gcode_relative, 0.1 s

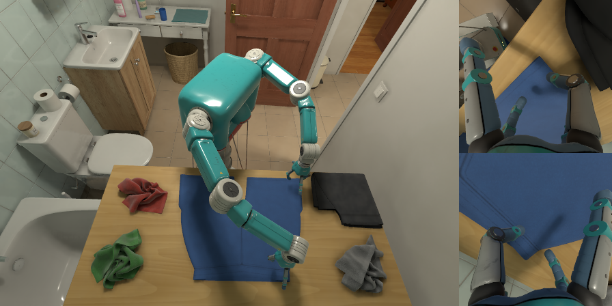R 576 -483 895, 0 0 -100, 89 46 0, 49, tips 0 -31 123, 96 0 109, 0 31 123, -96 0 109. L 500 -88 892, 4 -8 -100, 88 47 0, 50, tips 0 32 123, 95 0 110, 0 -31 123, -94 0 111. Base. Camera 432 -741 1881, -25 51 -82, 87 49 4

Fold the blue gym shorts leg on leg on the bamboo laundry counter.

T1 G91 G1 X1.1 Y0.2 Z-1.8 A0.0 B0.0 C0.0 S49.7
T2 G91 G1 X0.0 Y0.1 Z-2.3 A0.0 B0.0 C0.0 S50.0
